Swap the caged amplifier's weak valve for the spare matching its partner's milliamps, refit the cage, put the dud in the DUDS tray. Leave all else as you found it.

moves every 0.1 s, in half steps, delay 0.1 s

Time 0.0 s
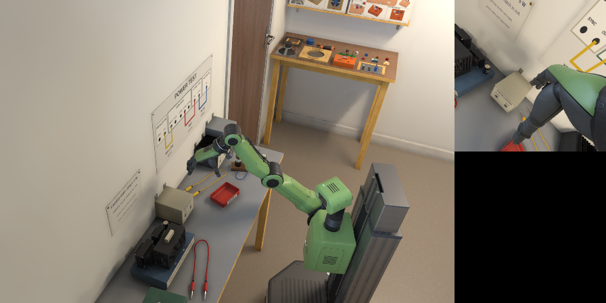C539 R486771547500600500401500511096t515488623i521606624m504606625r487607622e557778555

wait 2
Ri501500500r500489501
Ri502500500m501500500r500458494
Rm502500500r502437467
Rm502500500r503451448
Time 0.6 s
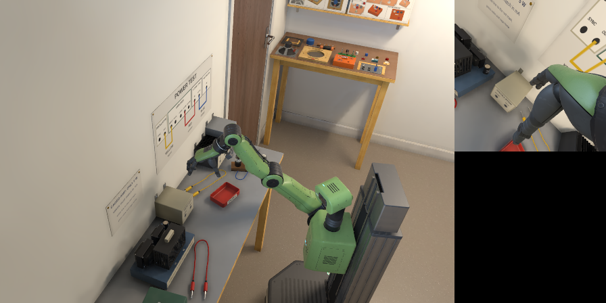C539 R486771547500600500401500511096t515488623i523605624m505606625r488560612e557778555

Ri501500500r502480459
Rr501497481
Rr500499493
Rr500500495
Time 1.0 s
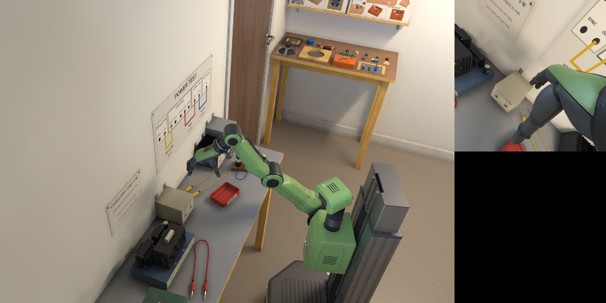C539 R486771547500600500401500511096t515488623i524605624m506606625r490539570e557778555

R500498500
R500492500r500501498e500492500
R500482500e498484499
R500472500e498474499
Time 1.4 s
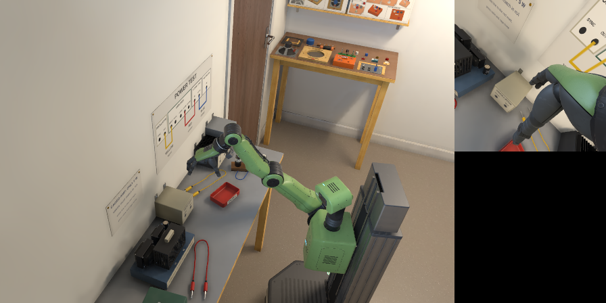C539 R486769547500600500401500511096t515488623i524605624m506606625r490540566e557776555

R500464500e500464500
R500456500e506452500
R498448499e513440499
R500442500e520434498
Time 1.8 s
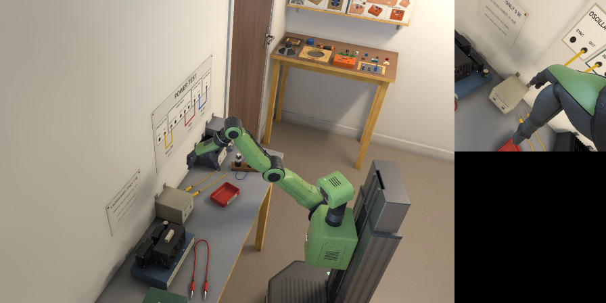C539 R487760547500600500401500511096t515488623i524605624m506606625r490540566e558766554

R498446499e512442498
R498450499e504450500
R496454498e500456500
R498454499e498456499
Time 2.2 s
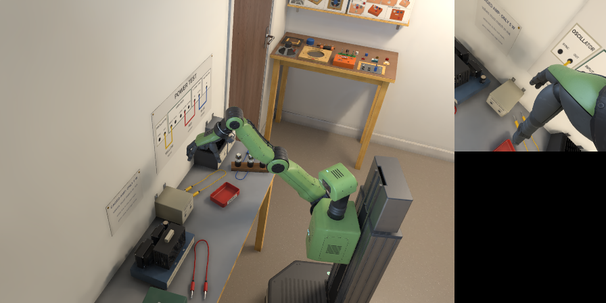C539 R487749547499600501401499511096t515488623i524605624m506606625r490540566e560755554

R498450499e503452499
R498450499e503452499
R500450500e502454501
R498452499e500454500
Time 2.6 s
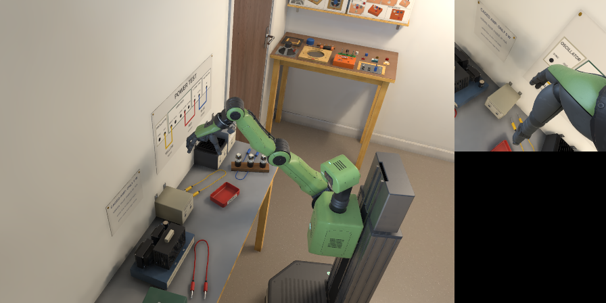C539 R487739547499600501401499511096t515488623i524605624m506606625r490540566e560745554

R498452499e502454501
R498452499e502454501
R498452499e500454500
R498454499e500456500
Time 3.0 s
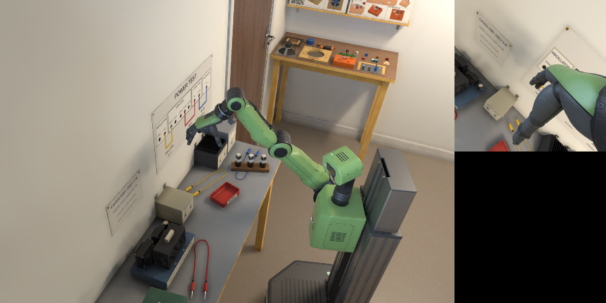C539 R487729547499600501401499511096t515488623i524605624m506606625r490540566e560735554

R498454499e498456499
R498452499e502454501
R500450500e503452499
R500450500e502454501
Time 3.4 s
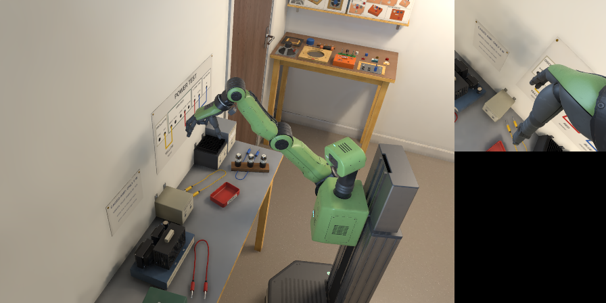C539 R487720547499600501401499511096t515488623i524605624m506606625r490540566e560725554

R498452499e500456500
R498452499e502454501
R498452499e502454501
R500452500e500456500
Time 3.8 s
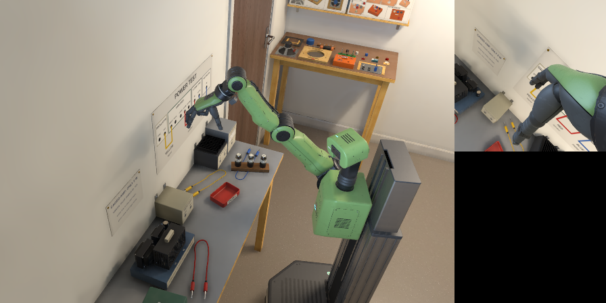C539 R487709547499600501401499511096t515488623i524605624m506606625r490540566e560715554

R498458499e491464501
R497466501e480478502
R497476501e484486502
R500486500e496490500
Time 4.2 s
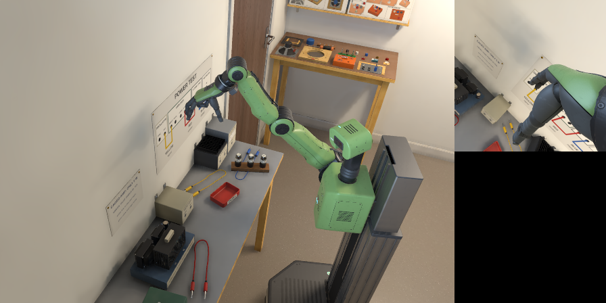C539 R486702547500600500401500511096t515488623i524605624m506606625r490540566e557709555

hold
hold
hold
hold
R500498500
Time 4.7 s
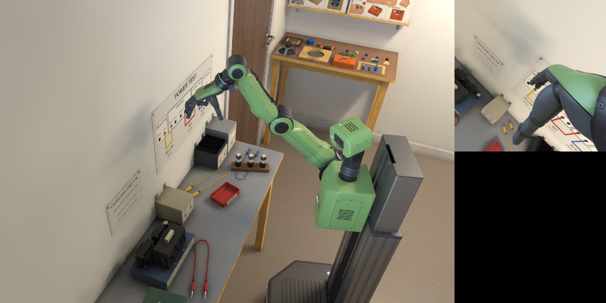C539 R486701547500600500401500511096t515488623i524605624m506606625r490540566e557709555

R500490500e500490500
R500480500e497482501
R500472500e497474501
R500466500e500466500
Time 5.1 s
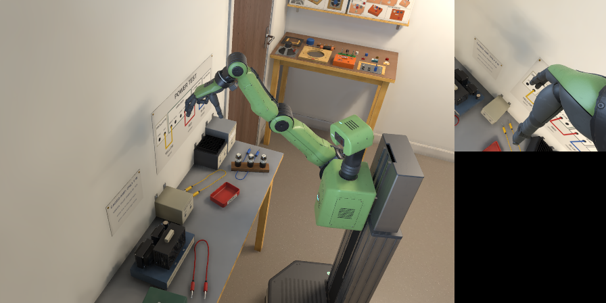C539 R486698547500600500401500511096t515488623i524605624m506606625r490540566e557705555

R500458500e506454500
R500448500e516440498
R500440500e520432498
R500444500e513440499
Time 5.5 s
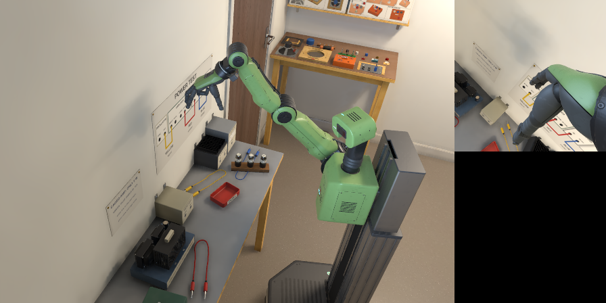C539 R487688547499600500401499511096t515488623i524605624m506606625r490540566e559693554

R498450499e504450500
R496454498e500456500
R498454499e498458499
R498450499e503452499
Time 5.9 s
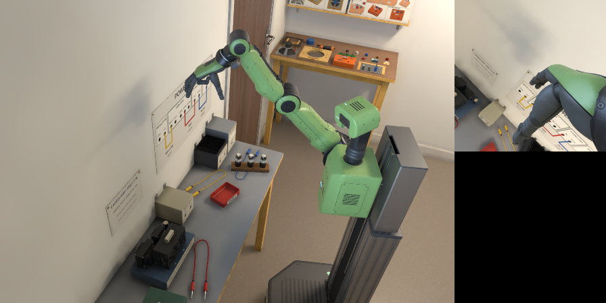C539 R487677547499600500401499511096t515488623i524605624m506606625r490540566e559683554

R500450500e504452500
R500450500e502454501
R498452499e500454500
R496452498e500454500
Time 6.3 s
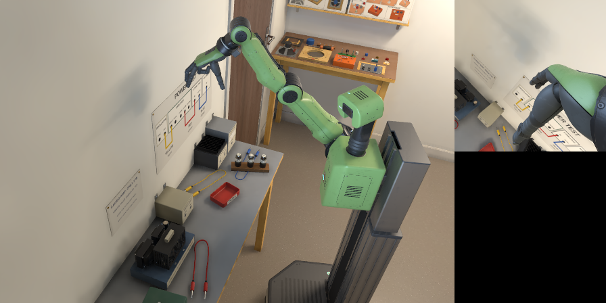C539 R487667547499600501401499511096t515488623i524605624m506606625r490540566e560673554

R498452499e502454501
R500452500e500454500
R500452500e500456500
R498454499e498456499
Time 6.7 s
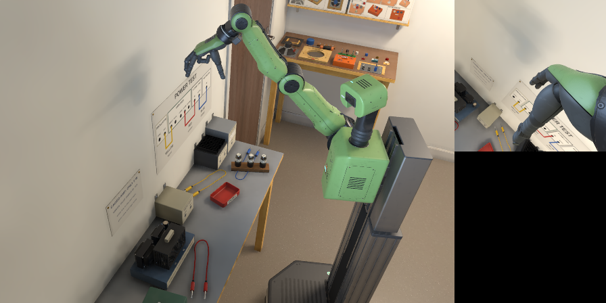C539 R487657547499600501401499511096t515488623i524605624m506606625r490540566e560663554

R498452499e502454501
R498450499e503452499
R500450500e502452501
R500454500e500456500
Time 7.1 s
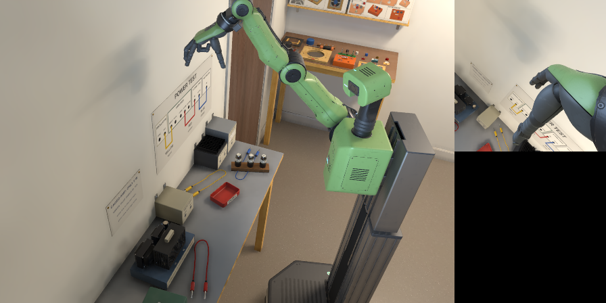C539 R487647547499600501401499511096t515488623i524605624m506606625r490540566e560653554

R498452499e502454501
R498452499e502454501
R498452499e500456500
R498458499e491464501
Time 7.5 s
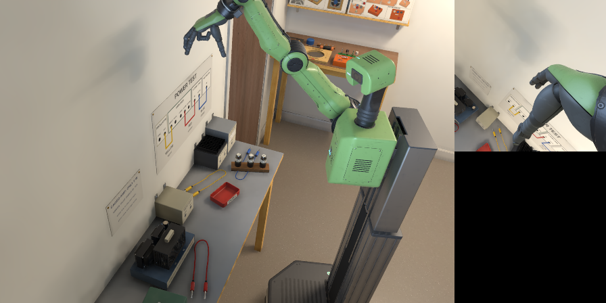C539 R487637547499600500401499511096t515488623i524605624m506606625r490540566e559643554

R498466499e480478502
R500476500e484486502
R500486500e496490500
hold
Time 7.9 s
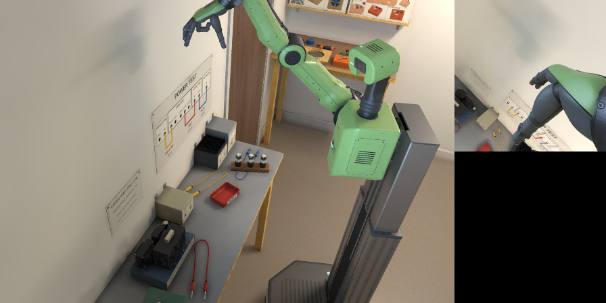C539 R486632547500600500401500511096t515488623i524605624m506606625r490540566e557639555

R502498501
hold
hold
hold
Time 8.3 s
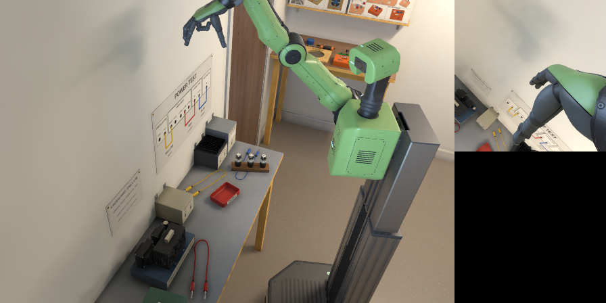C539 R486632547500600500401500511096t515488623i524605624m506606625r490540566e557639555

E493503
E474509
E447520
E416531
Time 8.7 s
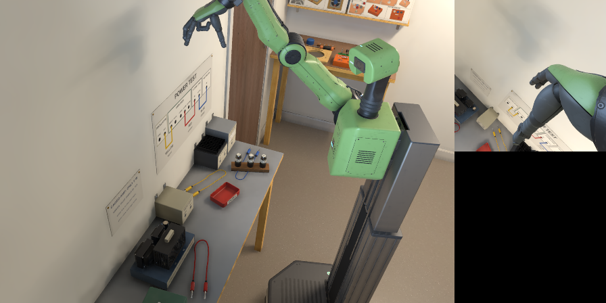C539 R486632547500600500401500511096t515488623i524605624m506606625r490540566e557639555

E387542
E362551
E345557
E336560
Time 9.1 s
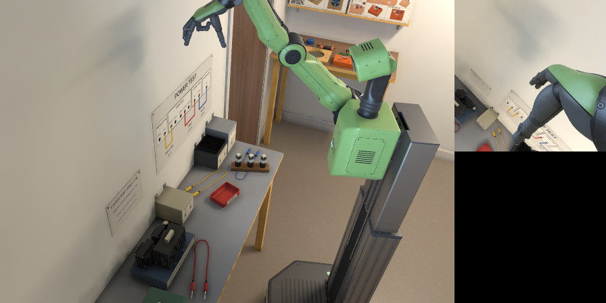C539 R486632547500600500401500511096t515488623i524605624m506606625r490540566e557639555

E335561
E342558
E356553
E379545
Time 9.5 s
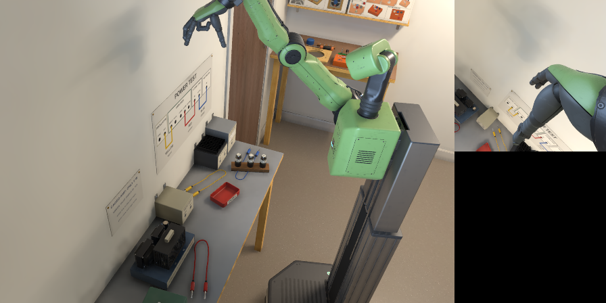C539 R486632547500600500401500511096t515488623i524605624m506606625r490540566e557639555

E407535
E440523
hold
hold
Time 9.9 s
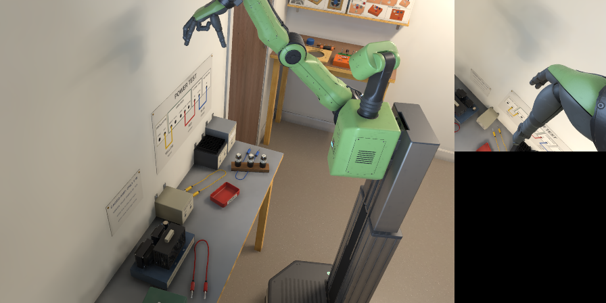C539 R486632547500600500401500511096t515488623i524605624m506606625r490540566e557639555

hold
hold
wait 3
B500500502
B499500509
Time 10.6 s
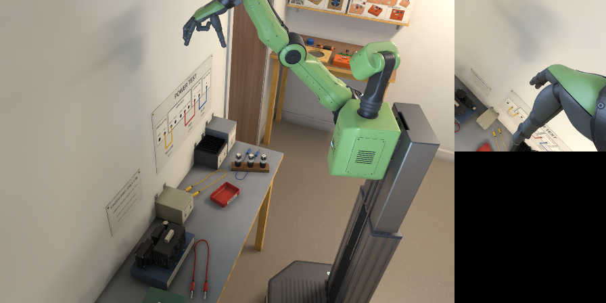C539 R486632547500600500401500511096t515488623i524605624m506606625r490540566e557639554

B498500519
B498500529
R500500494 B497500537
B497500545
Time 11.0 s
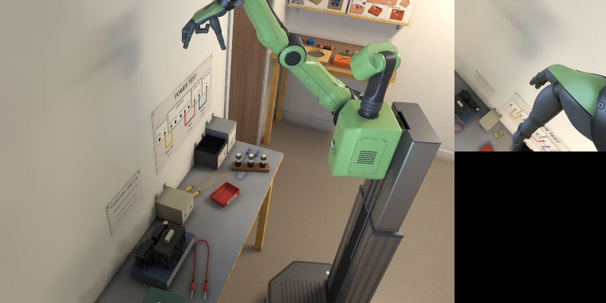C539 R486632538500600500400500504096t515488623i524605624m506606625r490540566e555639548

B496500553
R501498498 B495500560
B494500566
R504498498 B494500571
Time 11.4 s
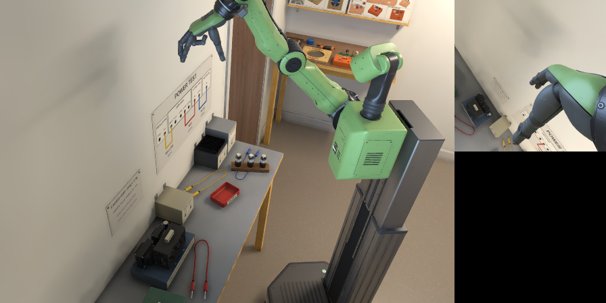C539 R486632513500600500401500488096t515488623i524605624m506606625r490540566e553639534

B494500576
B494499579
B494499582
B493499584
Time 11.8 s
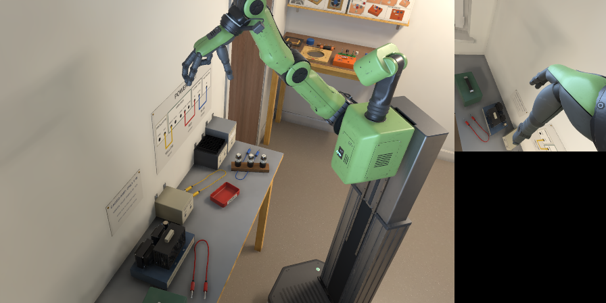C539 R494632480500600500406500466096t515488623i524605624m506606625r490540566e554639515

B493499584
B493499583
B494499581
R500500500 B494499578
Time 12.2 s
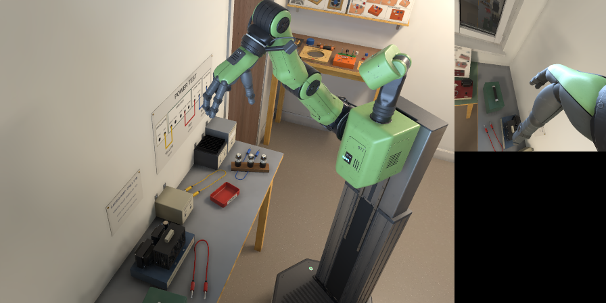C539 R511632447500600500417500444096t515488623i524605624m506606625r490540566e560639496

B494499574
B494499569
B495499564
B496499557
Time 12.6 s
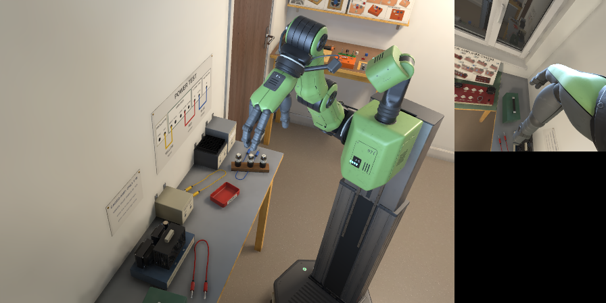C539 R531632422500600500431500428096t515488623i524605624m506606625r490540566e569639482

R498500501 B496500550
R496500501 B497500541
B498500534
B498500525
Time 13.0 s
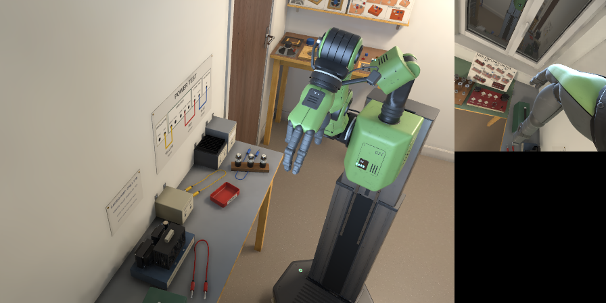C539 R547632409500600500442500419096t515488623i524605624m506606625r490540566e576639474

R498500500 B499500516
R496500503
hold
hold
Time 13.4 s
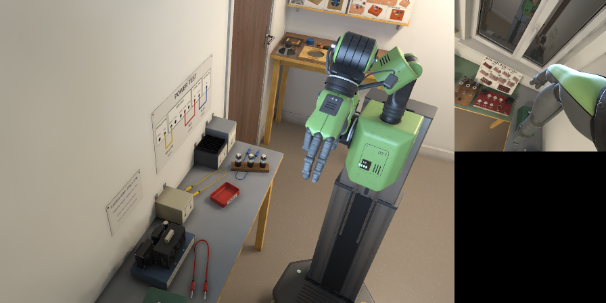C539 R552632405500600500445500416096t515488623i524605624m506606625r490540566e577639472

hold
hold
hold
R482512499500500498500t500508501i500489501m500492500
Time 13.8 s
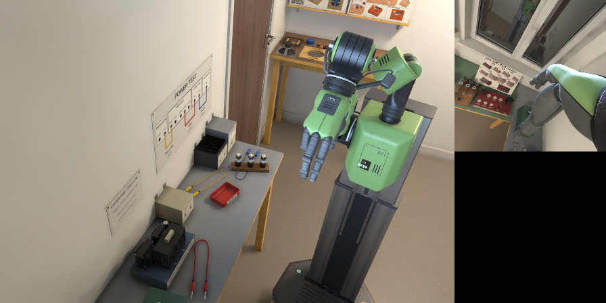C539 R551632406500600500445500416096t515488623i524605624m506606625r490540566e577639472

R461526496501502496500t500512501i500485501m500488500
R434546494501504494500t500513501i500487500m500488500
R418560495501506492500t500512500i500489500m500488500
R407574498501508492500t500513500i500488500m500488500
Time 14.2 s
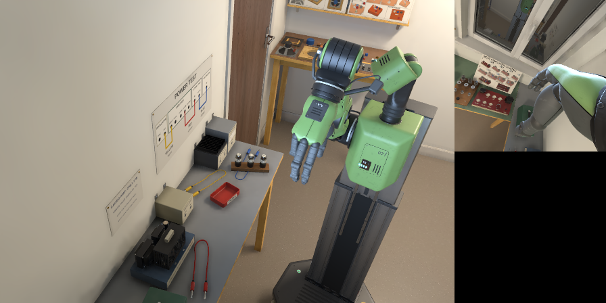C539 R542639405503600500444502418076t515501624i524590625m506593625r490540566e568647469

R403578503499508494500t500512500i500488500m500488500
R406580509499510494500t500512500i500488500m500488500
R407582515499514496500t500510500i500495500m500488500
R410584520499516496500t500509500i500495500m500495500
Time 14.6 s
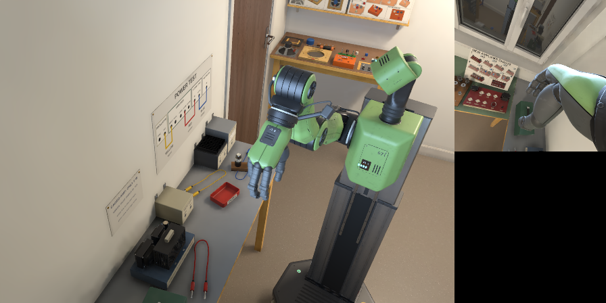C539 R522655406508600500438505422045t515516624i524574625m506577625r490540566e555664466

R413586526499516496500t500502500i500497500m500495500
R416588533502518498500t500503500
R421590539502520498500t501508498i500495499m500494498r500500499
R426592544502522498500t500502500i500499500m500499500r500500501
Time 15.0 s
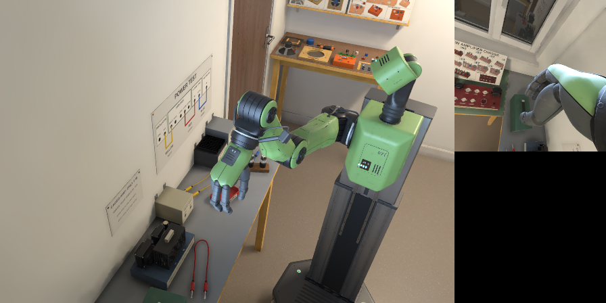C539 R504674412510599498428506430034t515522624i524571625m506571625r490540566e544681468

R429592550502524498500i500501500r500500501
R434592555504526499500
R438592558504526499500
R443594564504528499500
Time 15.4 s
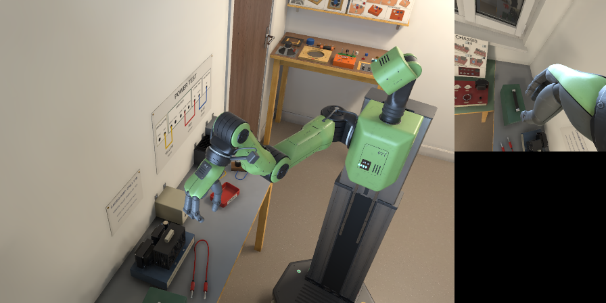C539 R489693422511599498417508445032t515524624i524570625m506570625r490540566e536699475

R448594567506528499500
R453594572506530499500
R457592574506532499500
R461592577508532499500
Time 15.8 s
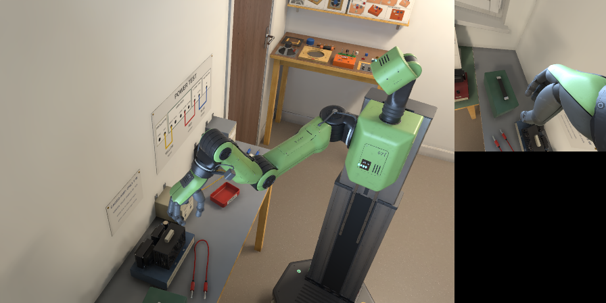C539 R478713436511599499407510464032t515524624i524571625m506570625r490540566e531716485

R466590578508532501500
R470592582508534501500
R470592582506536501500
R472590581507536503500
